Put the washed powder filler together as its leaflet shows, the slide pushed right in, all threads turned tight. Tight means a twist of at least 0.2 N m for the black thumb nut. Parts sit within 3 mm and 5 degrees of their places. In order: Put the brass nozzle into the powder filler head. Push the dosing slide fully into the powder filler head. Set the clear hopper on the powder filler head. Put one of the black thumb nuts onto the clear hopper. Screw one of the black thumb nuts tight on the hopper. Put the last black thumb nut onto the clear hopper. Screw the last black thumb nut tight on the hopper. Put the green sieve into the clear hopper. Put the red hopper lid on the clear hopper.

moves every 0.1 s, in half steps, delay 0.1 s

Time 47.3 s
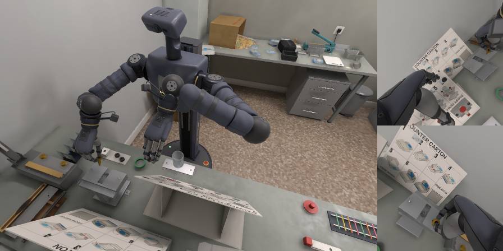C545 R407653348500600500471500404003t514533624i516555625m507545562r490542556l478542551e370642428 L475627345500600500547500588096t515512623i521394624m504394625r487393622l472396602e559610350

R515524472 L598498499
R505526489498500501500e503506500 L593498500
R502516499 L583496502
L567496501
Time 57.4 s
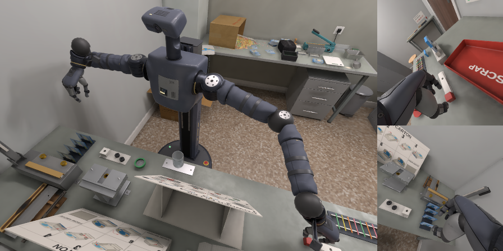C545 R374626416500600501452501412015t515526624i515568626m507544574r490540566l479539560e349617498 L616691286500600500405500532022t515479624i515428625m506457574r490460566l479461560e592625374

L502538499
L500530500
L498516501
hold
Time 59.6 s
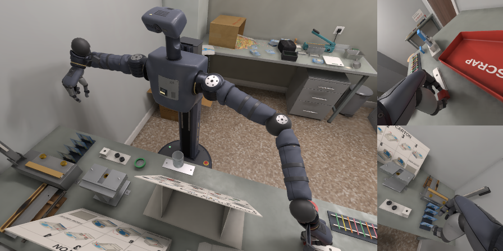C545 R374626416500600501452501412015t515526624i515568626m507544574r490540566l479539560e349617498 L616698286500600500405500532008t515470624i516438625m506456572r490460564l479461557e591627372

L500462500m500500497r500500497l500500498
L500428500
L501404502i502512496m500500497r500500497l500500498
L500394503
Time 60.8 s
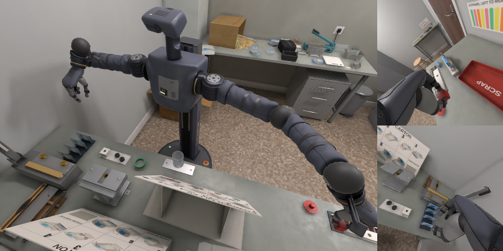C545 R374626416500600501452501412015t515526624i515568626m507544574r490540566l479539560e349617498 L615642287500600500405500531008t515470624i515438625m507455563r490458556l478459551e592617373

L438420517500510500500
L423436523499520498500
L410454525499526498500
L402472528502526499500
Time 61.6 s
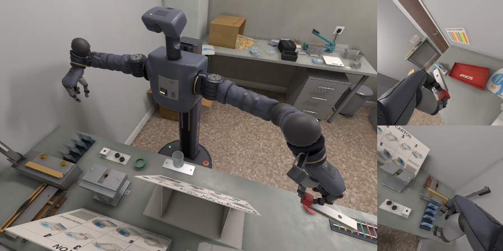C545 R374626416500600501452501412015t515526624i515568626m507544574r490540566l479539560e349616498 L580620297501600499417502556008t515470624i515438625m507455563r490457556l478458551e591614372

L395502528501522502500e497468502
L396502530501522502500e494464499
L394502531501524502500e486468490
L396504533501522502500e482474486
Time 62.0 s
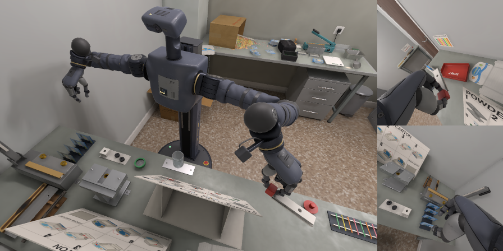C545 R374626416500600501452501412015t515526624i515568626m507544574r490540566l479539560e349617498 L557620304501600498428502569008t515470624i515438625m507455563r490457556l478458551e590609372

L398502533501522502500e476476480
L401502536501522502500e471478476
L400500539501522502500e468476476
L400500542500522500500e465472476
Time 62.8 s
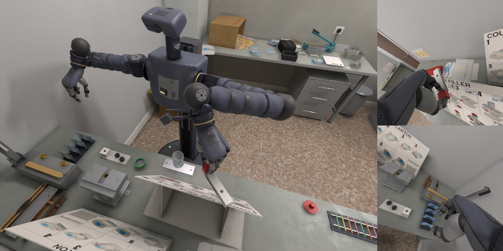C545 R374626416500600501452501412015t515526624i515568626m507544574r490540566l479539560e349617498 L512621322501600498456502590008t515470624i515438625m507455563r490457556l478458551e577594363

L449500532500514500500e476460500
L484500509
hold
hold
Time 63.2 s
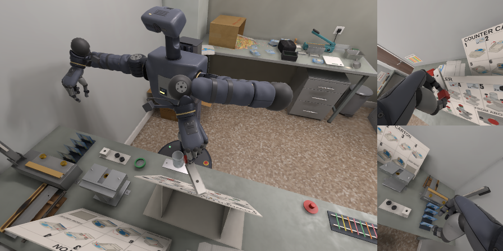C545 R374626416501600500452501412015t515526624i515568626m507544574r490540566l479539560e349616498 L500621329501600498466503594008t515470624i515438625m507455563r490457556l478458551e571586363

hold
hold
L498498501
L500498500
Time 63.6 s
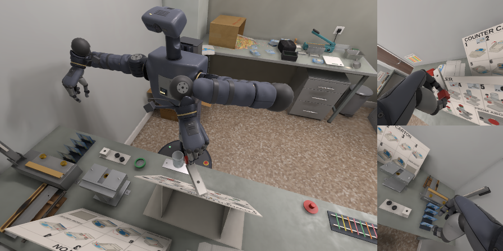C545 R374626416500600501452501412015t515526624i515568626m507544574r490540566l479539560e349616498 L500621329500600498466502594008t515470624i515438625m507455563r490457556l478458551e571586363

hold
hold
hold
L460500526500510500500
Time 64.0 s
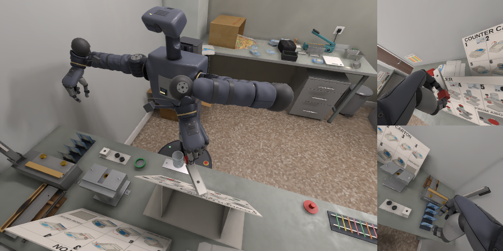C545 R374626416500600501452501412015t515526624i515568626m507544574r490540566l479539560e349616498 L500621328500600498466502594008t515470624i515438625m507455563r490457556l478458551e571586363

L421500551500520500500
L407498559499522498500e435462485
L407498559500522500500e431462490
L410500559500522500500e429466489
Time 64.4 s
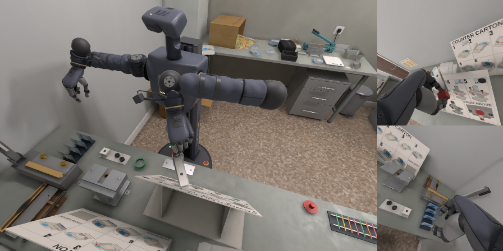C545 R374626416500600501452501412015t515526624i515568626m507544574r490540566l479539560e349617498 L487621337501600498477502597008t515470624i515438625m507455563r490457556l478458551e561580360

L413500557500522500500e425470492
L413500557500524500500e422472494
L410500557501524502500e420476498
L409500558501522502500e418478502
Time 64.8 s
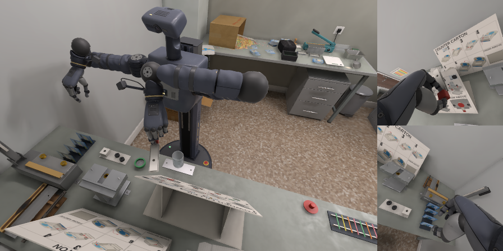C545 R375626416500600501452501412015t515526624i515568626m507544574r490540566l479539560e349617498 L467621350501600497494503600008t515470624i515438625m507455563r490457556l478458551e544573359

L411500558500522500500e416482506
L411504558498526501500e418488509
L413512557498528501500e423494509
L421522551500530500500e430504506
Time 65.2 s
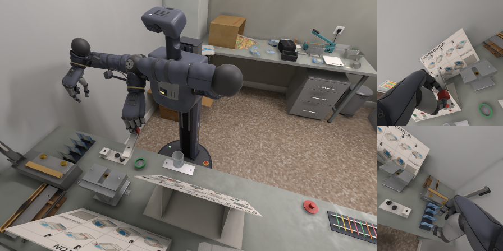C545 R374626416500600501452501412015t515526624i515568626m507544574r490540566l479539560e349617498 L447621363500600497513503599008t515470624i515438625m507455563r490457556l478458551e525569360

L428536547500530500500e435512502
L436556541501518502500e432518502
L444574535501506502500e427524505
L458590527e435534502
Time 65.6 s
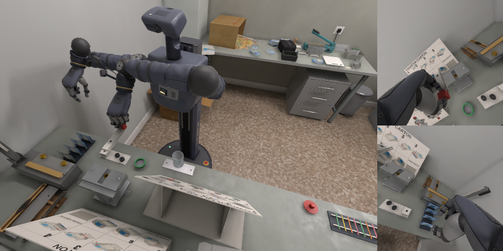C545 R374626416500600501452501412015t515526624i515568626m507544574r490540566l479539560e349616498 L430630374500600497532503595008t515470624i515438625m507455563r490457556l478458551e509571361

L471598518e446540497
L486598508
L497594502
L501582502
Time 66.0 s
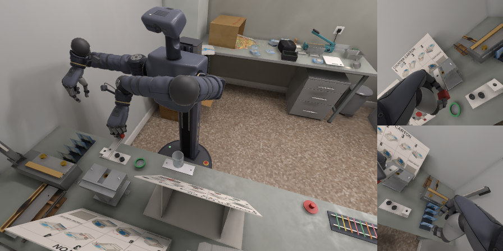C545 R374626416500600501452501412015t515526624i515568626m507544574r490540566l479539560e349617498 L423653379500600497532502595008t515470624i515438625m507455563r490457556l478458551e494583360

L503568500
L500550500e484520499
L500534500e488512501
L500518500
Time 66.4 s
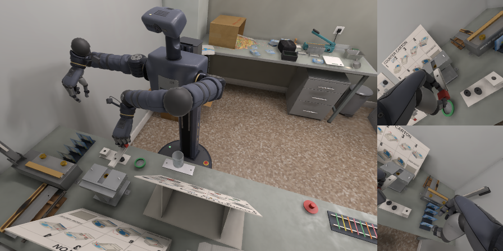C545 R374626416500600501452501412015t515526624i515568626m507544574r490540566l479539560e349617498 L423666379500600498532502595008t515470624i515438625m507455563r490457556l478458551e491588360

L503506500
hold
hold
L500498500
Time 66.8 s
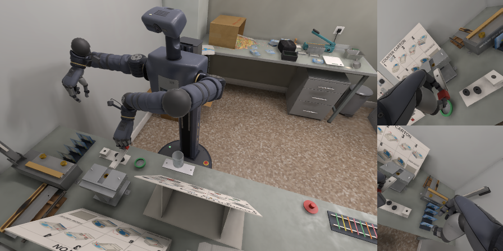C545 R374626416500600501452501412015t515526624i515568626m507544574r490540566l479539560e349617498 L423669379500600497532503595008t515470624i515438625m507455563r490457556l478458551e491589359

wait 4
L502500499
hold
hold
hold
L502496496
L503492493
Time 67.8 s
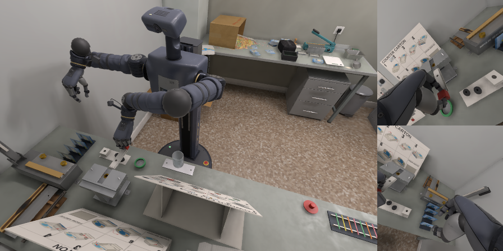C545 R374626416500600501452501412015t515526624i515568626m507544574r490540566l479539560e349617498 L423669378500600497532503595008t515470624i515438625m507455563r490457556l478458551e491589359

L501492492
L500494490
L497496490t500488497
L497498490
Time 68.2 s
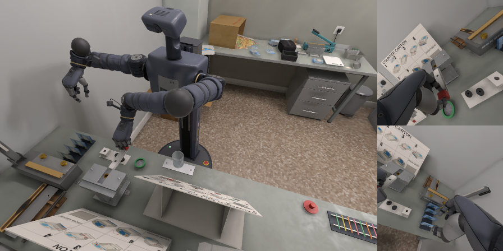C545 R374626416500600501452501412015t515526624i515568626m507544574r490540566l479539560e349617498 L423667376500600497532503595008t515470624i515438625m507455563r490457556l478458551e492588359

L496500488
L496500488498500501500
L497500490
hold
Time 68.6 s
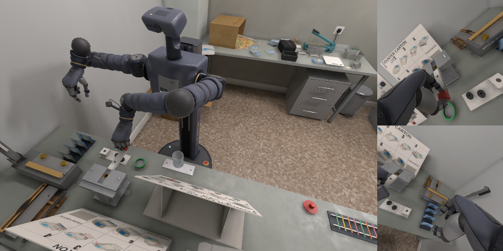C545 R374626417500600500452501412015t515526624i515568626m507544574r490540566l479539560e349617498 L423667375499600497532503595009t515472625i516440625m507455563r490457556l478458551e493589358

hold
Li502508497
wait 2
L494500482t502475491i502516494m500500501r500501501
L490500465t503464485i504526488
L487502455t504462483i505527487
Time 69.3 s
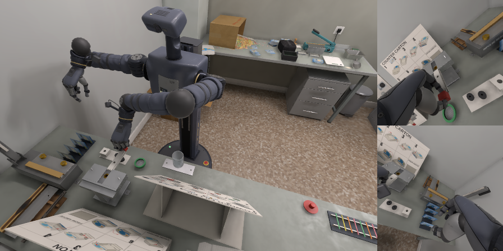C545 R374626417500600500452501412015t515526624i515568626m507544574r490540566l479539560e349617498 L422667374499600497532503595009t515473625i516442624m507455563r490457556l478458551e493589358

R499500496 L486502449r500499500
L484500447t504462484i505524488m500500499
L484500447e509500496
L484500447r499500499e508500497
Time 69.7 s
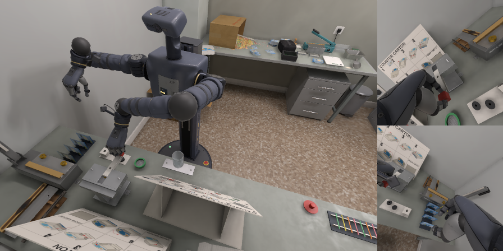C545 R375626417500600500452501412015t515526624i515568626m507544574r490540566l479539560e349617498 L419667364500600498532502595009t515473625i516443624m507455563r490457556l478458551e496591356

L484498450e507504495
L485498452e505508494
L487498455e507504495
L491498467e503502498
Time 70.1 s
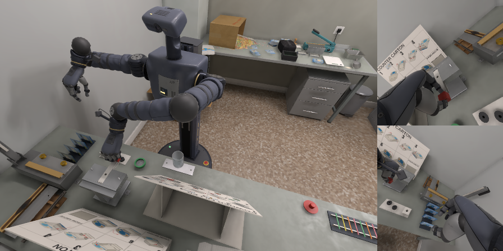C545 R375626417500600500452500412015t515526624i515568626m507544574r490540566l479539560e349617498 L417667358500600498533502595011t515476625i516445623m507455562r489457556l478458551e496592355

Li505524487e504496499
hold
hold
hold
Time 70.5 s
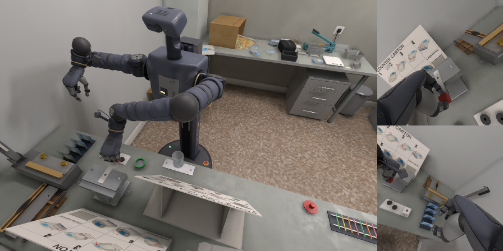C545 R375625417500600500452500412015t515526624i515568626m507544574r490540566l479539560e349617498 L417667357500600498533502595012t515478625i517447623m507455562r489457556l478458551e496592355

hold
Lt502477495i502511495
L496498481t499500500i500501500
L497500482t500501500i500498500
L499502488t500499499i499495501
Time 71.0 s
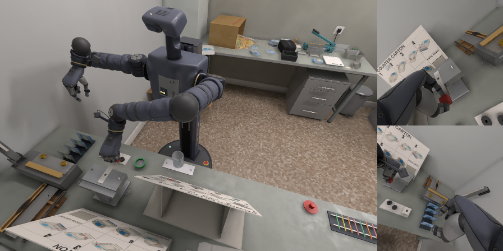C545 R374626417500600500452501412015t515526624i515568626m507544574r490540566l479539560e349617498 L416667356499600498532503595017t514484626i517449622m507455562r489457556l478458551e496591355

L500502497t500497499i499494501
L503500500t500497499i499489502m500500502r500501502l500501501
L501500502t500500499i499482502m500501507r501503503l501502505
Lt500499499i499483502m500501505r500501505l500501503
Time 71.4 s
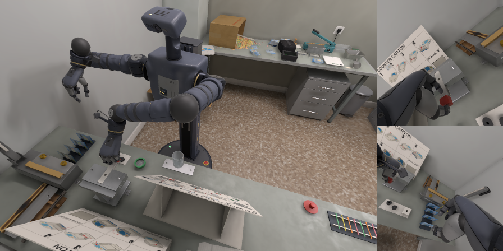C545 R374626416500600501452501412015t515526624i515568626m507544574r490540566l479539560e349617498 L416667356499600497532503595027t515487625i516435625m507456565r490459558l478459553e496591355

L501500502t500497499i499489501m499501507r500501503l501502503
Lt500496499i499495500m499500506r500500502l501502503
L501498502t500496499i500498500r500500502l501501504
Lt500496499r500500502
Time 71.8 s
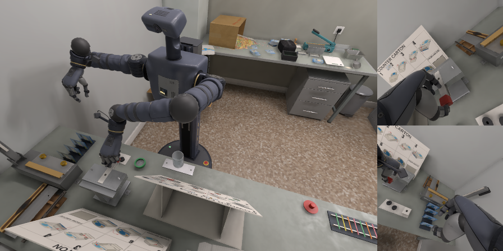C545 R374626416500600501452501412015t515526624i515568626m507544574r490540566l479539560e349617498 L417667356499600497532503595030t515486624i515424625m506457573r490459561l479461557e496591355

Lt500496500i500499500r500500502
Lr500500502l500500501
Lr500500502
Rt499496501i500505501m499500504 Lr500500502
Rt499485503i501517502m499502520
Rt500472501i504528500m498523541
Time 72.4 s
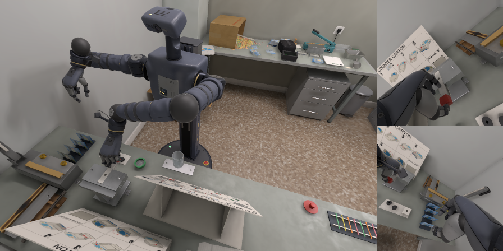C545 R374626416500600501452501412019t515524625i515572627m506543577r490540566l479539560e349617498 L417667356499600497532503595030t515485624i515423625m506457574r490459565l478461559e496591355

Rt500469498i508529497m500555543 Lt500496500
Rt501477497i506520497m501556527
Ri505510498m502535507
Rt500496499m501515500 Lt500496500
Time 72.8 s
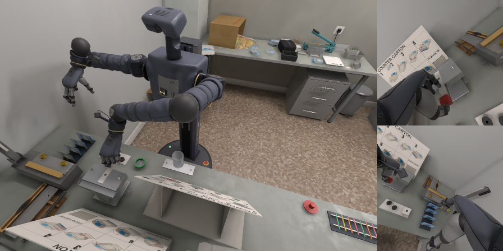C545 R374626416500600501452501412096t515490624i522605625m506598626r490540566l479539560e349617498 L417667356499600497532503595030t515484624i515423625m506457574r490459566l478461559e496591355

hold
Rt500505501i500493501m500495500 L502494499
Rt500512501i500486501m500489500 L506464498
Rt500508501i500493501m500489500 L516434498
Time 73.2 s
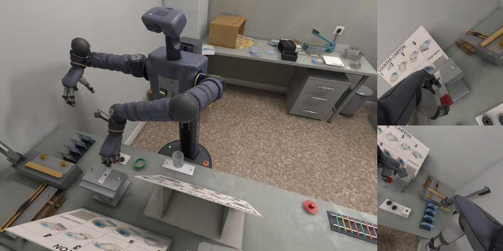C545 R374626416500600501452501412095t515491624i524601625m506601625r490540566l479539560e349617498 L417666356499600497532503595030t515484624i515423625m506457574r490459566l478461559e497591355

Rt500505500i500495500m500495500 L549430497t500499500
R506500498i500499500m501500500 L581442494t500502500e586460490
R535506487500498500500t500506501i500496500m500499500r500500499l500500499 L597456492503500500500e599466491
R566512475t500502500i500501500r500500501l500499500 L605466492t500502500e606478493
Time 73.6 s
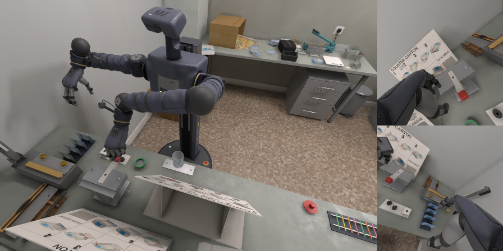C545 R375626416501600500452501412080t515499624i524593626m507594625r490540566l479539560e349617498 L429652355499600497532504595028t515482624i515423625m506457574r490459566l478461559e509583354

R583514465500496500500t500506501i500498501m500496500r500500499l500500499 L606474491e611488497
R590516461500496500500t499500500i500499500m500499500r500500501l500500501e496488395 L605476492e612494501
R595518461500496500500t500505500i500496500m500497500r500500499l500500499e503468397 L605476492e615500509
R595516464500496500500t500509500i500495500m500496500r500500497l501500497e511450406 L605478492502500499500e618508517
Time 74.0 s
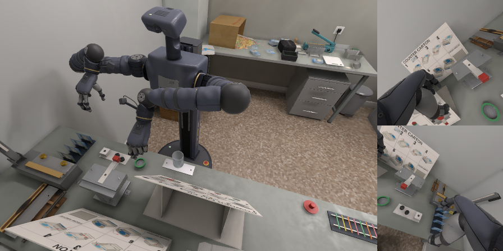C545 R394630408501600501455501411073t515503625i524591626m506592625r490540566l478539559e347616479 L453645353498600498532503595029t515483624i515423625m506457574r490459566l478461559e534580353

R595516464500494500500t500497500i500502500m500501500r500500501l501500500e520442407 L606478493e621518524
R594516463500494500500r500500502e530442405 L607476492e619528533
R594518463t500493499r500500502l500500502e541448402 L606478491e619538540
R594518463499496498500e549448404 L603478490503500498500e615548548
